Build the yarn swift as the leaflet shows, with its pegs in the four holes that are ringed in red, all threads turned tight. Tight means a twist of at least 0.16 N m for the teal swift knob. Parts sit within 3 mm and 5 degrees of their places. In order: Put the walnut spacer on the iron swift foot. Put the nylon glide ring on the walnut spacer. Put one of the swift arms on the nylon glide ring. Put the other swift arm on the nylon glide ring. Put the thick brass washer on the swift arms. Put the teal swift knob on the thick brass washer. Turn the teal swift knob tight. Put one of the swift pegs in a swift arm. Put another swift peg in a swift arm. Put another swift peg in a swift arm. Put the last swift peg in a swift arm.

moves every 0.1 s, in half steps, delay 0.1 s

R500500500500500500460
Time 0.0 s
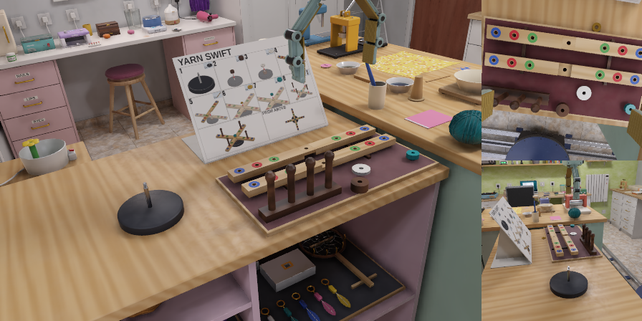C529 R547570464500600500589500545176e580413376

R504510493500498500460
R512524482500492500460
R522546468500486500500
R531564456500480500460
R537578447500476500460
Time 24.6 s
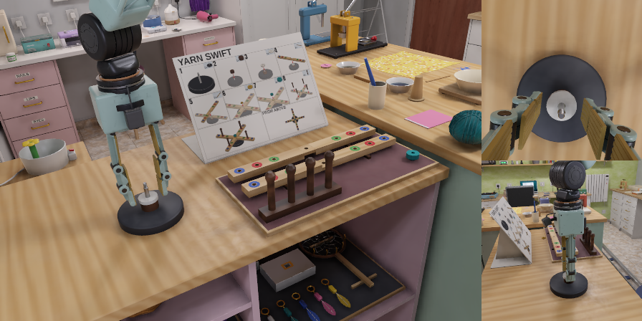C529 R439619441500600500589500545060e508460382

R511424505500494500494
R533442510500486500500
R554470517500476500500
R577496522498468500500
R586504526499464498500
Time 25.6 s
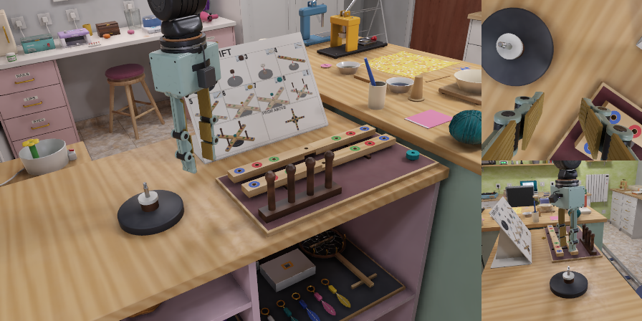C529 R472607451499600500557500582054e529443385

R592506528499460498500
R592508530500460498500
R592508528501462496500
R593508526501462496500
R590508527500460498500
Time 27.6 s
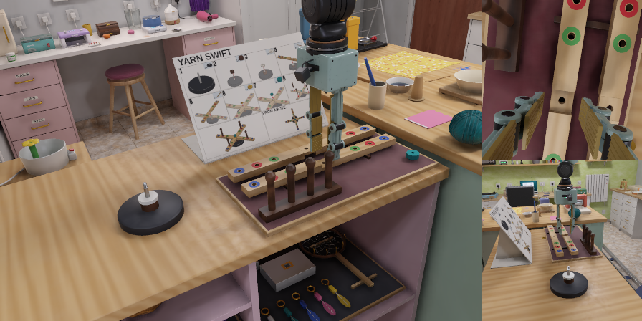C529 R544620473500600500455500589054e569440407

R498530500
R498538500
R498530500
R498516500
hold
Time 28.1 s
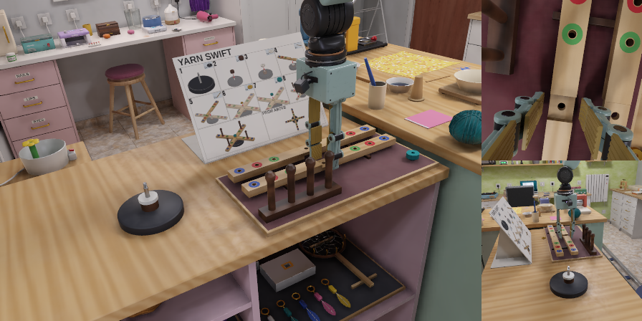C529 R544627472500600499455501589054e567444410

hold
R500500500502500500473
hold
R500500500500500500500
hold
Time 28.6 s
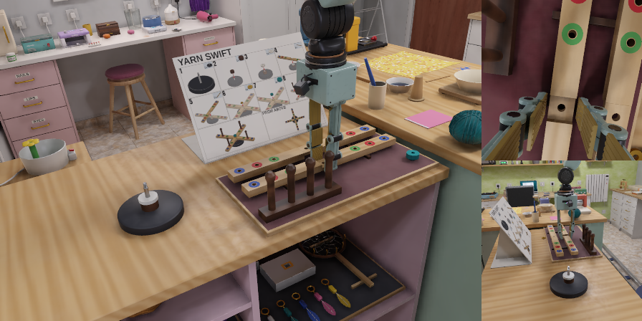C529 R544627472500600500455500589038e567445410

hold
hold
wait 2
R496480499
R485462494
R456448486
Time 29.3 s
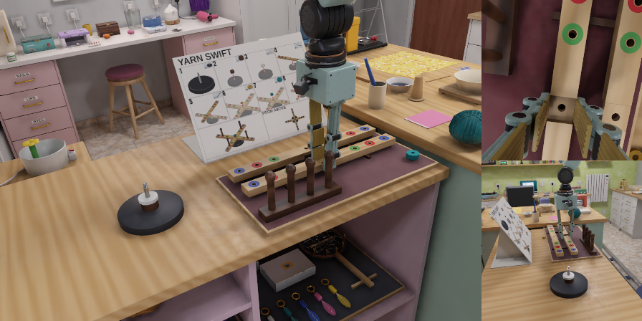C529 R544626472500600500455500589036e567444409

R425452478
R404458471
R396462470500504500500
R394466469500506502500
R395466467499508504500
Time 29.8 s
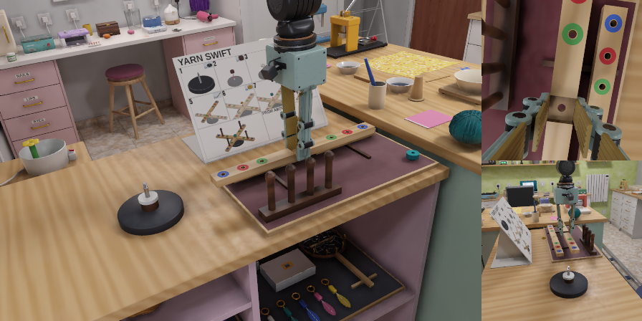C529 R524614467501600501456500590036e557438399

R395468467499508504500
R395468467498508501500
R392476469498508501500
R390486468499508504500
R391492466501508504500
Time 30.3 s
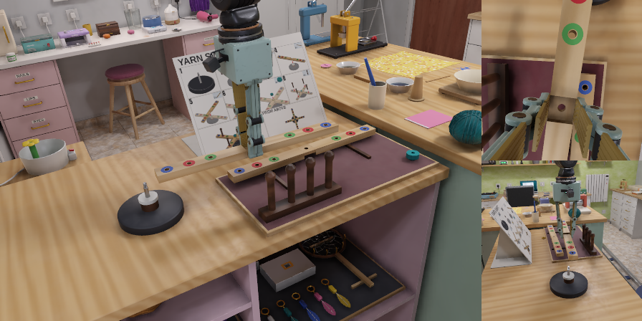C529 R496606458502600500464501593036e543438390

R391496466501508504500
R390498468500510502500
R390500468500510502500
R391500466499508504500
R391498466501508504500
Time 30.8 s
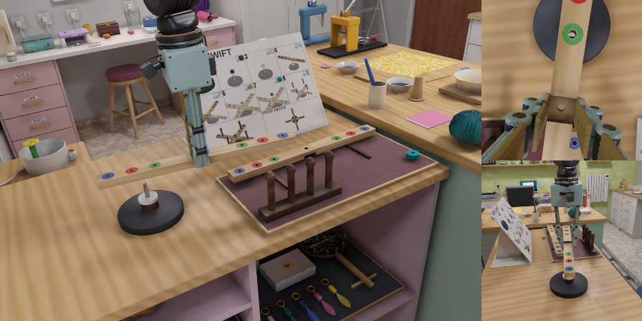C529 R467605449502600500472501596036e527443384

R394500469501508504500
R402506471499508504500
R427516479
R456522488501502504500
R482516496501502504500
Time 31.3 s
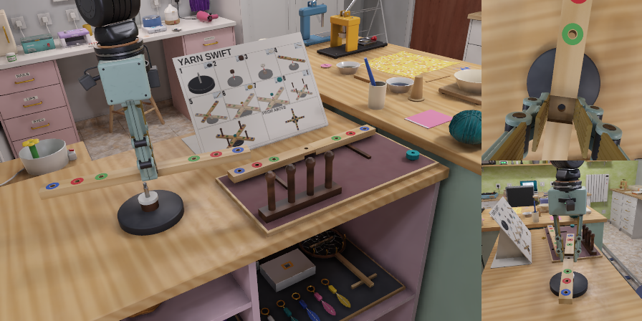C529 R441606441502600500479501598036e512452379

hold
hold
hold
R500502502
R500506502
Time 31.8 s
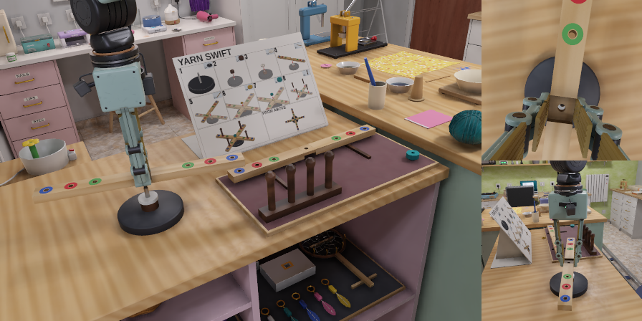C529 R439608440500600500479500598036e511453379

R500512502
R500516502
R500524500
R500532500
R500536500
